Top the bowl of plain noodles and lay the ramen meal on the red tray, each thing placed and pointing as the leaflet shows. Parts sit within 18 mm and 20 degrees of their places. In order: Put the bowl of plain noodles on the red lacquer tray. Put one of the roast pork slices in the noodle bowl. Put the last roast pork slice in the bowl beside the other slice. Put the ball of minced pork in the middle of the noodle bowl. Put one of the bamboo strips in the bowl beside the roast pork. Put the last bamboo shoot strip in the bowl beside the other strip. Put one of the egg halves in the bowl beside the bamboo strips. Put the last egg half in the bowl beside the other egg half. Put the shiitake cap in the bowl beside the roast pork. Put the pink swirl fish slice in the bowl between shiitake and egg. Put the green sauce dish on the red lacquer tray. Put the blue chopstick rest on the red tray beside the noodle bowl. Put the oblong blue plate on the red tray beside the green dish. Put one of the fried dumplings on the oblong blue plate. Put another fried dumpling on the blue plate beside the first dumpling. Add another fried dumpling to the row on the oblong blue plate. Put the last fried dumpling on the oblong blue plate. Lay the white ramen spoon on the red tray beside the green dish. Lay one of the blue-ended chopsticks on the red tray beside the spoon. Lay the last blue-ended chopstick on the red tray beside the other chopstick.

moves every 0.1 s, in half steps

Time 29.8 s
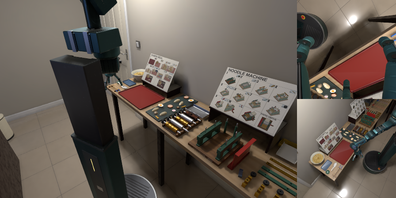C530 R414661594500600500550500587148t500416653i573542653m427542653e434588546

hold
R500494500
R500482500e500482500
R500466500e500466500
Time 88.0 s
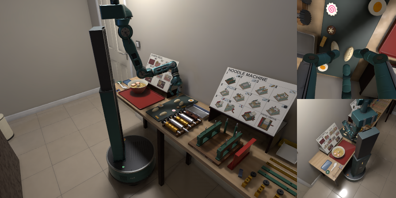C530 R556681575499600501463499593036t500474652i523513653m478513652e482631585

R581516435499530498500
R571528443497526499500
R548538462497520499500
R525540481499512498500
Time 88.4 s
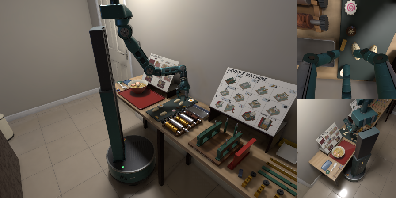C530 R568686565499600501479499598036t500474652i523513653m478513652e499624582

R509526495
hold
R501500502
hold
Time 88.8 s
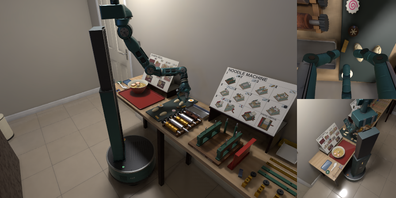C530 R569690565500600500481500598036t500474652i523513653m478513652e501623582

R500504500
R500514500
R498526501
R499532503
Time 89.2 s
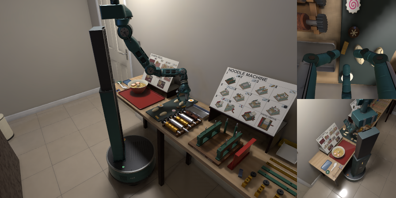C530 R569693565500600500481500598036t500474652i523513653m478513652e501623582

R499534503
R500534500
R500534500
R500530500
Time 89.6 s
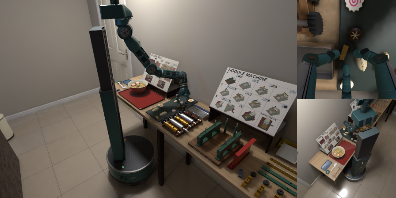C530 R569701565500600500481499598036t500474652i523513653m478513652e503622582

R500524500
R500518500
R498514501
R500508500
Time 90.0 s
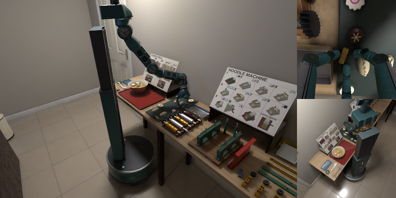C530 R569704565500600500481500598035t500475652i523513652m478513652e505621582

Rt500499500
hold
Rt500502500i498499500m502499500
Rt500504500i496498500m504498500
hold
Rt500499500i496498500m504498500
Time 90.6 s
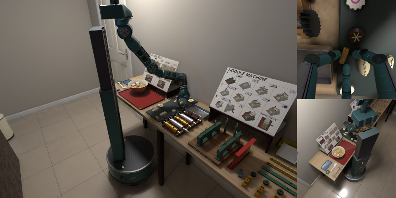C530 R569704565500600500481500598030t500476652i520512652m480511652e505620582

Ri496498500m504498500
Rm504498500
Ri497498500m504498500
Ri497498500m504498500
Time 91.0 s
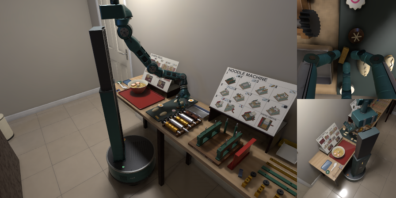C530 R569704565500600500481500598025t500475652i516510652m484509652e505620582

R497504499i497498500m504498500
Ri497498500
Ri497498501m503498501
Ri497498501m503498501
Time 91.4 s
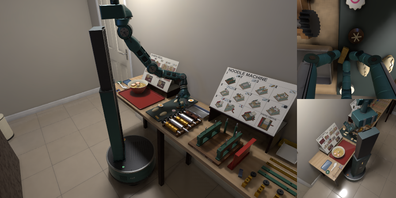C530 R569704565500600500481500598020t500475652i513508652m488507652e505620582

Ri497498500m503498500
Ri496498500m505497500
Ri496498500
Ri496498500m504498500
